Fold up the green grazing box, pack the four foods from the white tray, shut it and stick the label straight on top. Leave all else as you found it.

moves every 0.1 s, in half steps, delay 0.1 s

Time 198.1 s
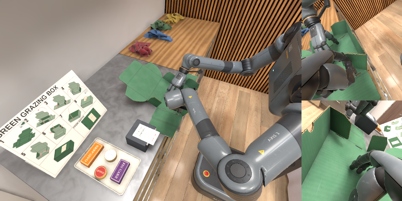C549 R543685429498600499434498425087t516493624i528596625m506599624r483599621e644644443 L535670376497600492467491406000t535423594i530389620m506460565r487463559e554602276

Rm500499500 L531524537500516500500i500499499
Rt501503501m500500501 L540530531500514500500
Ri500501500 L534528520500512498500
L518516509i500499500
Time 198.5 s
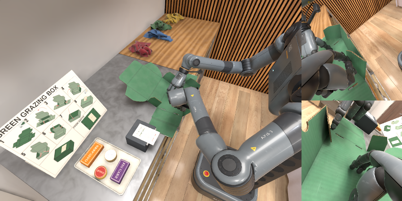C549 R543685429498600500434498425088t516493624i528597625m506599624r483599621e644644443 L543675382496600493456492410000t535423594i530389620m506460565r487463559e553607281

Rt501502500 L498490502i500501500
Rt501503500 L484452501500498500500
Rm500499501 L476424500500494500500i500501500
L473414497499490496500i500500501
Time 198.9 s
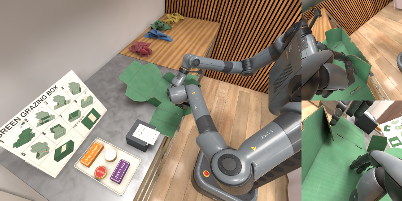C549 R543685429498600500434498425089t516493623i528598625m506599624r483599621e644644443 L542669382496600493457492410000t535423594i530390620m506460565r487463559e552606281

Rm500500501 L475424495500484490500
Rt501503501 L475448495503478481500
L475470495506472477500
L475484497506472477500
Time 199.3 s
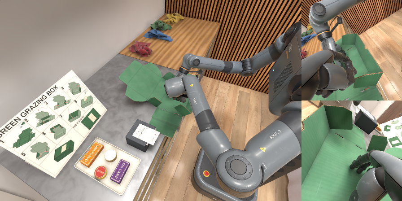C549 R543685429498600500434498425089t516493623i528598625m506599624r483599621e644644443 L538655381506600495469497405000t535423594i530390621m506460565r487463559e551599278

L477490496506472477500
L477494496504472477500
L479494496504472477500
Rt501502501 L479496496506472477500
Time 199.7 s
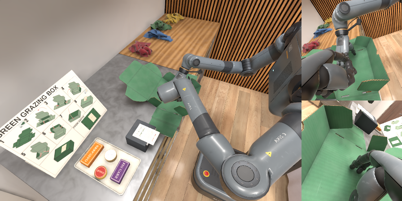C549 R543685429498600500434498425089t516493623i528598625m506599624r483599621e644644443 L534652379523597502489504401000t535423594i530390621m506460565r487463559e553598275

L479498496506472477500e508494486
L479498496506474477500
L479498496506474477500
Rt501502500 L479500496506472477500
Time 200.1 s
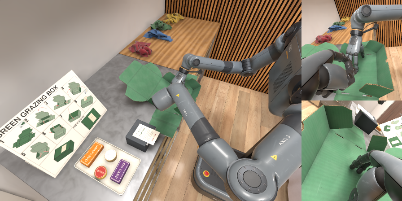C549 R543685429498600499434498425088t516493624i528598625m506599623r483599621e644644443 L531650378540590514513509401000t535423594i530390621m506460565r487463559e556598271

Rt501503500 L479498496506472477500
L479498494506472477500
L483500495503478481500
Rt501503501 L490500500502490489500
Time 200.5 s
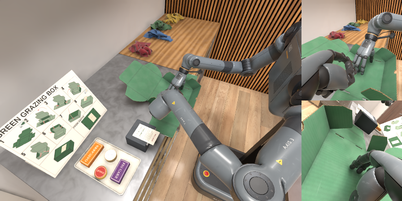C549 R543685429498600500434498425089t516493623i528598625m506599623r483599621e644644443 L528649377550583525532509406000t535423594i530390621m506460565r487463559e558598269

hold
hold
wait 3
Lt500505506m500501503r500500501
Lt497524521i500501501m500501519r501503511
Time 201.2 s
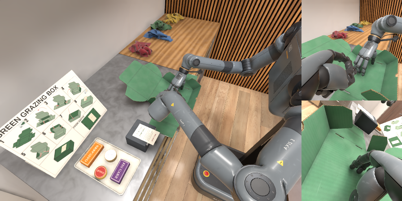C549 R543685429498600500434498425089t516493623i528598625m506599623r483599621e644644443 L527649377551581527535509407000t535423594i530390621m506460565r487463559e558598268

Lt491561531i500503502m500477550r500493541
Lt486576523i500504503m500445555r498459560
Lt485562509m500435538r495432548
Lt489538497i500502501r495443522
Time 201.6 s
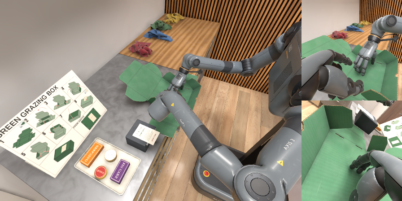C549 R543685429498600500434498425089t516493623i528598625m506599623r483599621e644644443 L527649377551581527535509407040t528473626i529392623m506442613r487458600e558598268

Lt494518495m500478499
Lm500492499r499486498
Lt499504499r499491498
Lm500499500
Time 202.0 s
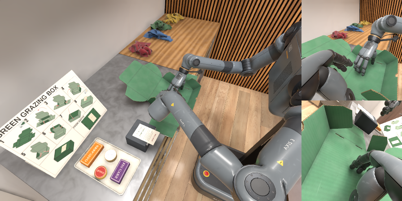C549 R543685429498600500434498425089t516493623i528598625m506599623r483599621e644644443 L527649377551581527535509407096t517511622i529394624m506394625r483400622e558598268

Lt504498502i500497499m500497500
Lt514508497i501492497m500486496r499487495
Lt513516493r499487495
Lt513519490i501493496m500487495r499487494
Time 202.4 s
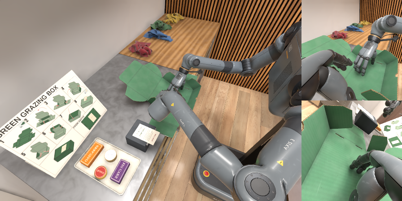C549 R543685429498600500434498425089t516493623i528598625m506599623r483599621e644644443 L527649377551581527535509407096t522513622i529391622m506388624r482391620e558598268

Lt514513491i501494497m500492497r499487493
Lt514506494m500494498r499488493
Lt515502495m500496499r499491494
Lt515500496m500496499r499494496
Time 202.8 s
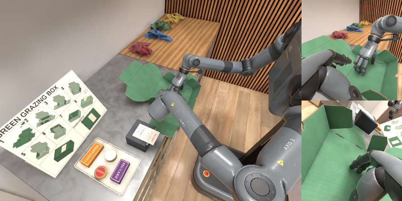C549 R543685429498600500434498425089t516493623i528598625m506599623r483599621e644644443 L527649377551581527535509407096t540532611i530386620m506374619r480372611e558598268

Lt514499496r500497498
Lt511499497
Li500498499m500499500
hold
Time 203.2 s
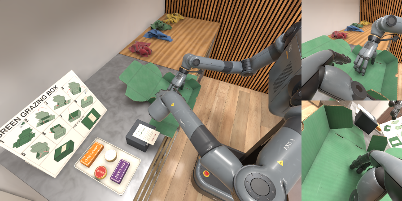C549 R543685429498600500434498425089t516493623i528598625m506599623r483599621e644644443 L527649377551581527535509407096t558531607i530385619m506370618r479367607e558598268

hold
L488516514508494497500
L481526528519490492500
L478532535523488490500
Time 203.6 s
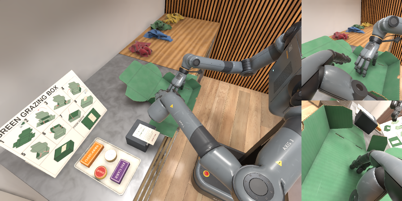C549 R543685429498600500434498425089t516493623i528598625m506599623r483599621e644644443 L526651380552578534538514409096t560529607i530383618m506370618r479367607e559602270

L476530535523488492500
L478532535523488492500
L480532532523488492500
L478530535523488492500
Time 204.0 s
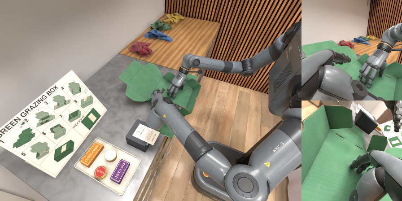C549 R543685429498600500434498425089t516493623i528598625m506599623r483599621e644644443 L522656386553569549546525415096t560529607i530383618m506370618r479367607e560611274

L478532535523488492500
L478532535523488492500
L480536532523488492500
L486548525517492493500e516544544
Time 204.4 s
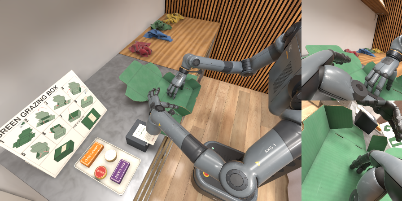C549 R543685429498600500434498425089t516493623i528598625m506599623r483599621e644644443 L517663395552554566556538426096t560529607i530383618m506370618r479367607e564626284

L497556515511494496500e515536538
L507550505510496500500e520528521
L519536494507498505500e525524503
L534536488505500503500e532522488
